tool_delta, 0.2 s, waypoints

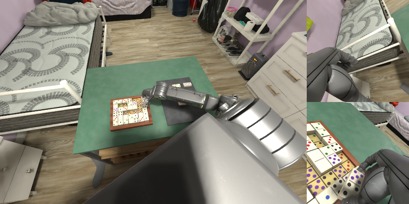R -47 622 414, -16 98 -11, -50 2 86, 38, tips 13 4 105, 13 72 106, 6 38 53, -9 34 48, -18 34 43. L -516 282 36, 0 100 0, 57 0 -82, 81, tips 13 10 103, 18 -89 104, 3 -90 105, -11 -90 102, -24 -88 86. Base. Head -35 57. Camera 1416, 0 84 55, 100 0 0

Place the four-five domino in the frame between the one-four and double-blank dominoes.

R529519516493500532485t501513500i501488500m500500500r500500500l500501499 L499500500500500500500 B500500500
